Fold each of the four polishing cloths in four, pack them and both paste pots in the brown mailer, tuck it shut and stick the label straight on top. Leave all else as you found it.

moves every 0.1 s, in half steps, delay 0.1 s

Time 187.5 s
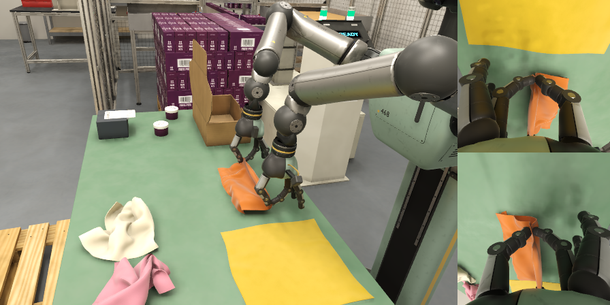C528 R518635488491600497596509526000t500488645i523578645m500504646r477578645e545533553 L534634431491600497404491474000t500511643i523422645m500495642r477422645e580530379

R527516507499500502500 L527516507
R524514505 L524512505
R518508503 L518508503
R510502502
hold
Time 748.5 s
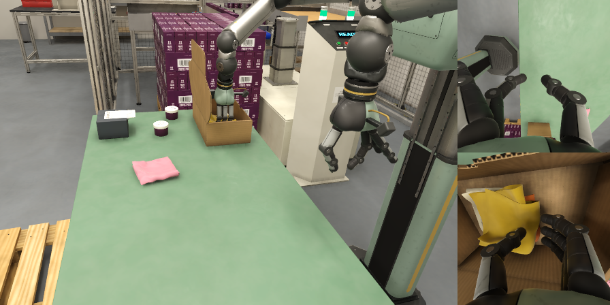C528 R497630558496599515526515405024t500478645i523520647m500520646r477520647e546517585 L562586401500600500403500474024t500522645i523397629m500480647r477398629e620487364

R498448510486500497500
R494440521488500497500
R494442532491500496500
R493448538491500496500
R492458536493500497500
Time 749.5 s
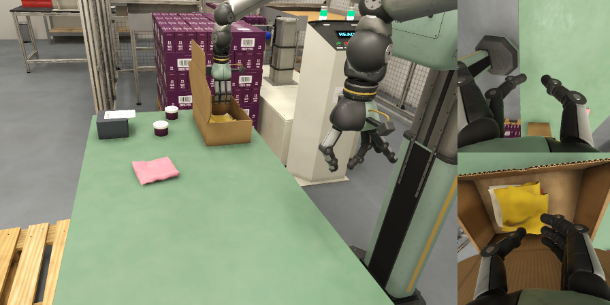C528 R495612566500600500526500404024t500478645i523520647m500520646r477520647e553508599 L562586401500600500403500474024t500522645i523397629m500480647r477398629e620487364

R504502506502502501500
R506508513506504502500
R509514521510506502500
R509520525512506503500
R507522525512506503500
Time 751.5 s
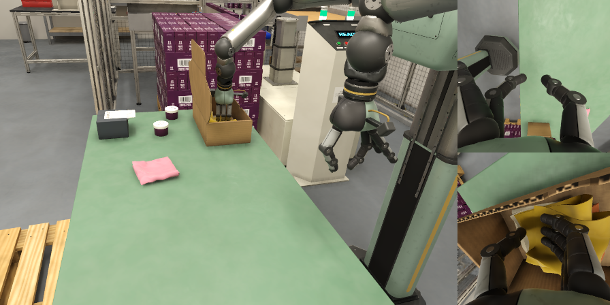C528 R498636584499595532504532405024t500478645i523519647m500519646r477519647e549521589 L562586401500600500403500474024t500522645i523397629m500480647r477398629e620487364

Rr500501500
hold
Rm500501501
Ri500501500
Rr500502500
R504498501
R503496503
R500496506500496500500r500502501
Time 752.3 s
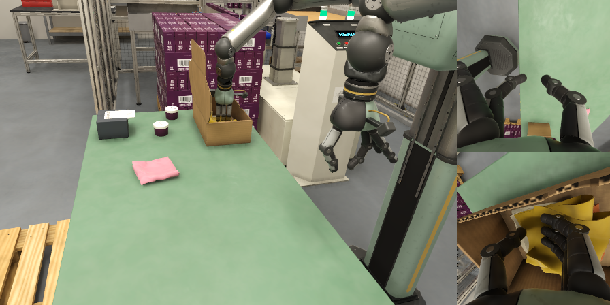C528 R498636584499595532504532405024t500478645i523520646m500520647r477520646e549521589 L562586401500600500403500474024t500522645i523397629m500480647r477398629e620487364

R499498508500492500500
R498498510500488500500
R497498512500486500500
R498498510500488500500
R499498508500492500500e506508507
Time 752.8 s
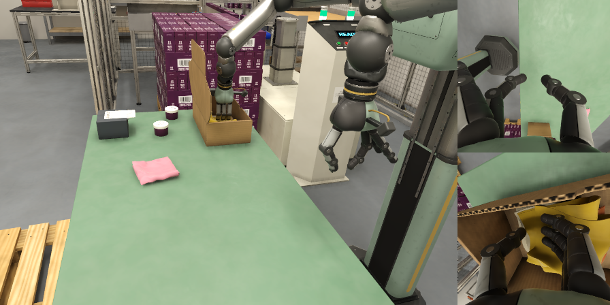C528 R497636587496595532514532406025t500478645i523520646m500520647r477521647e550520591 L562586401500600500403500474024t500522645i523397629m500480647r477398629e620487364

Rr500499500
R503500503
R502500501
Rm500500499
hold
Rr500499500
hold
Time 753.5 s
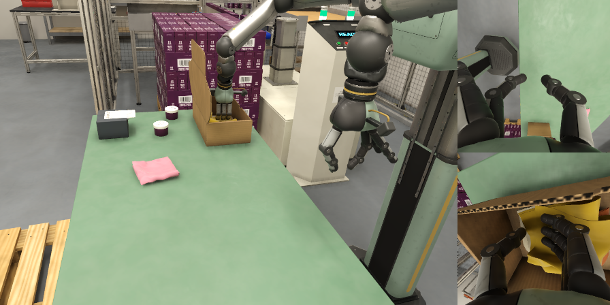C528 R497636587495595532515532406024t500478645i523520646m500520646r477520647e550521592 L562586401500600500403500474024t500522645i523397629m500480647r477398629e620487364

R502496501504500501500
R502494501507498503500
R502494501510494502500
R500496504510490502500
R498498506508488501500
R497496507507486503500
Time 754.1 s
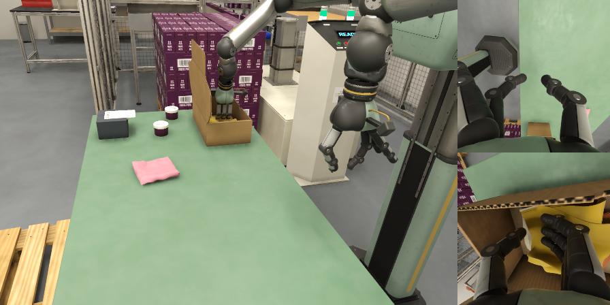C528 R496635588492592538519539410025t500478645i523520646m500520646r477519647e549521591 L562586401500600500403500474024t500522645i523397629m500480647r477398629e620487364

R498496506506488502500
R499498508504490501500
hold
R501498503500498500500
hold
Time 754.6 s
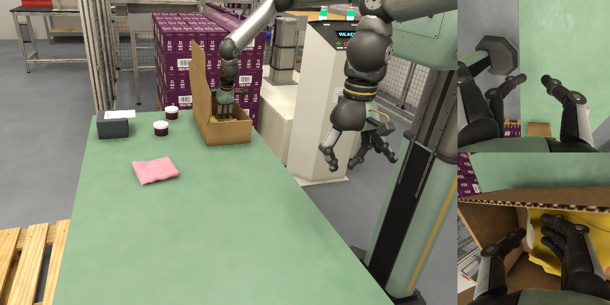C528 R495635590488591540527542413025t500478645i523520646m500520646r477519647e550520591 L562586401500600500403500474024t500522645i523397629m500480647r477398629e620487364

hold
R501480496494500500500
R502458490488500497500
R504438478483502495500
R508430464477504493500
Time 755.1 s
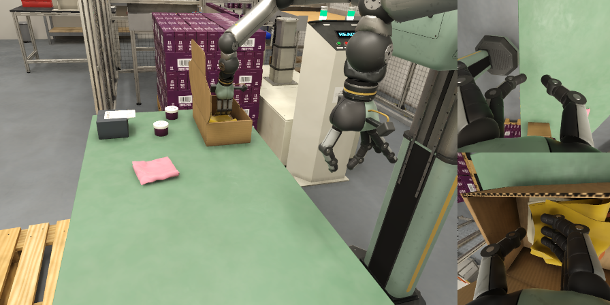C528 R495629588489593535527537411025t500478645i523520646m500520646r477519647e551517594 L562586401500600500403500474024t500522645i523397629m500480647r477398629e620487364

R509428452475504492500
R513436445477504493500
R515446435481502494500e501474503
R518458434485502494500e493482491
R512474455491500496500e491490490
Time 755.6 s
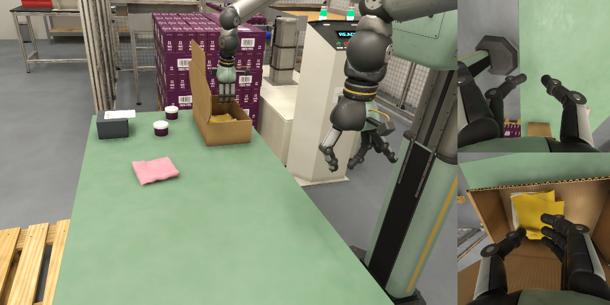C528 R499613573495599516526516405025t500478645i523520646m500520646r477519647e554508601 L562586401500600500403500474024t500522645i523397629m500480647r477398629e620487364

R507490483
hold
hold
hold
hold
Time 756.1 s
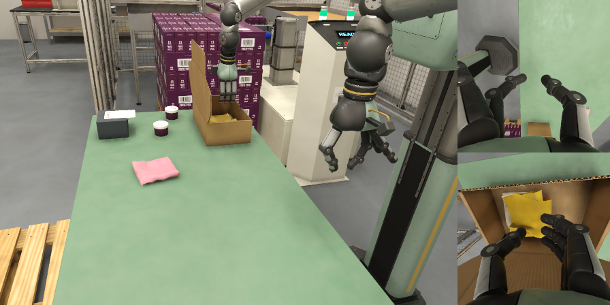C528 R499611569496599513526513404024t500478645i523520646m500520646r477519647e553507600 L562586401500600500403500474024t500522645i523397629m500480647r477398629e620487364

R511486468496500499500t500496500i500504500m500504500r500505500
R519474432491500496500t500493500i500507500m500507500r500508500
R523472416488500497500t500491500i500509500m500509500r500509500
R525480417490500498500
R525488417489500500500
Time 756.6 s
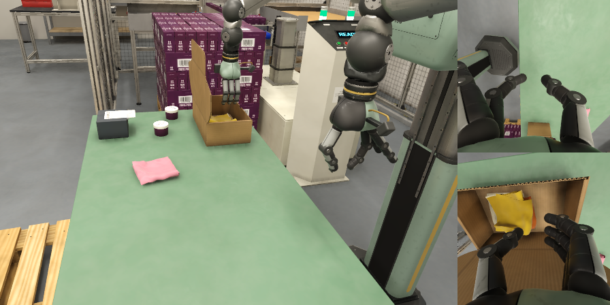C528 R503607555498600506526507404038t500472645i523527647m500527646r477527647e552506598 L562586401500600500403500474024t500522645i523397629m500480647r477398629e620487364

R523492416488498502500r500502500e484498474
R523496416490496503500
R525496417491496505500
R525498415491498505500
R523496415491498505500
